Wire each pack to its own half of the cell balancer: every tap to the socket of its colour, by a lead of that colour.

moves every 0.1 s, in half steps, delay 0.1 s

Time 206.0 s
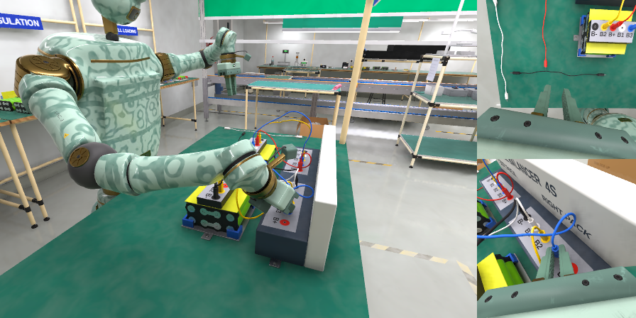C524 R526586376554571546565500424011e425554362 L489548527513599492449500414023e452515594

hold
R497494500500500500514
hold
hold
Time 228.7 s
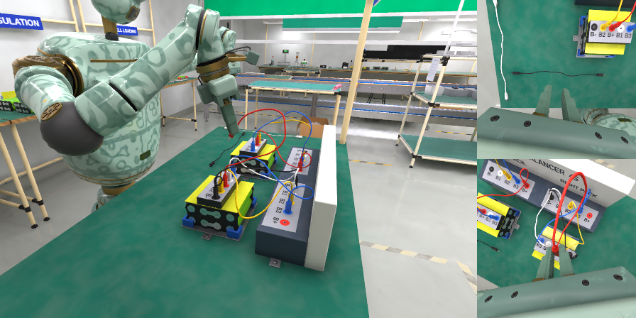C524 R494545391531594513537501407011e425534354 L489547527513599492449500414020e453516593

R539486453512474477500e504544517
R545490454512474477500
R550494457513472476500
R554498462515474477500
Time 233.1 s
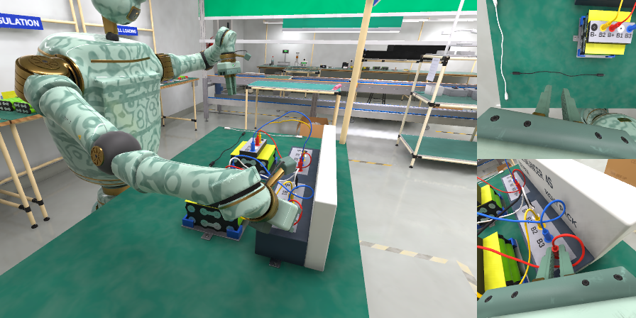C524 R523586367548564559577500437013e433551370 L489547527513599492449500414020e453517593

hold
hold
hold
hold
R492488491 L495510522500498500512
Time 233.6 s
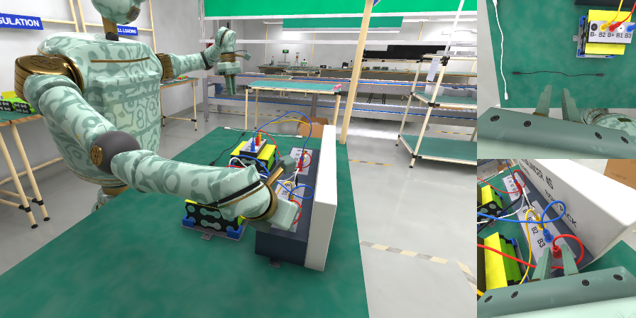C524 R523585366548564559577500437020e433550369 L489547527513599492449500414020e453517593

R483476480 L492524546500496500500
R472466471 L488538569500492500500
R468458462500502500500 L485546584501486502500
R458444451497506503500 L483550591503484503500
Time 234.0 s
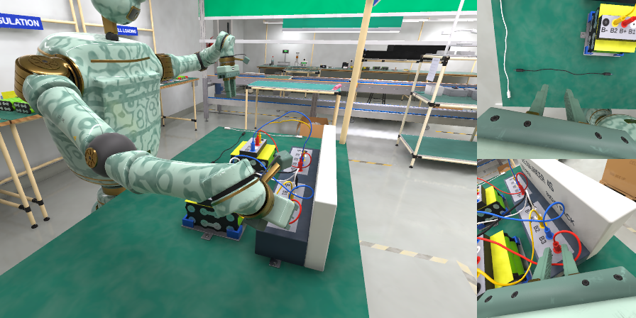C524 R519581363548564559577500437020e431551367 L488552536513599493452500412032e443519598

R449434444492514506500 L483548591505482509500
R442436450489522512500 L485540578508484519500
R435442464486528515500 L489534564512488526500
R432450482487530516500 L491530555513490531500
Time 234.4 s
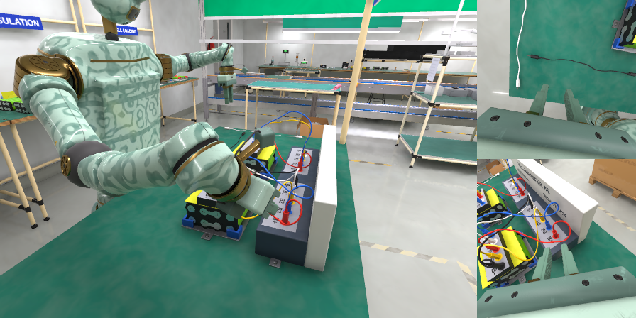C524 R509568351551570551570500429020e422553359 L484563555506600497463500407032e427520603

R428456496487530516500 L490528550513490534500
R426460506489528518500e442500463 L492526549511492535500
R425464514490528519500 L492526549511492535500
R425466517491530521500 L492528549513494534500
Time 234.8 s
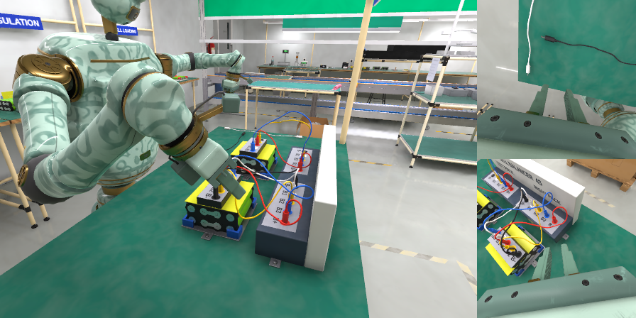C524 R493558349551580531552499415020e409556351 L482569567481598505470499405032e432519602

R423468518491530521500 L492530549512498532500
R420468521494530521500 L492532549510500533500
R422468522495530522500 L492534549511500535500
R423468521497530521500e457432468 L492536546511500535500
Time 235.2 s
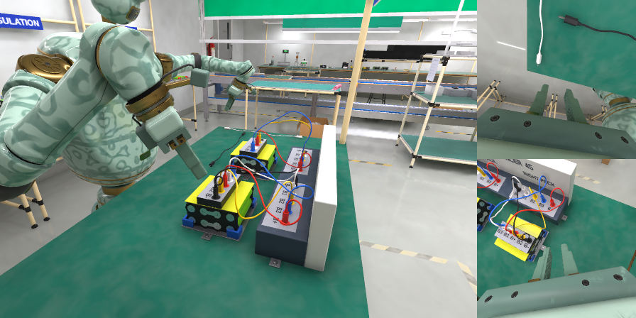C524 R476551353544589514532499405020e395547341 L481576577456589512473500404032e439520600

R425468520498530523500e461434476 L494540545510500533500
R422470519500530524500 L492546543508500528500
R420472521500530521500 L491546542506502519500
R412478523501530520500 L493540532503502510500
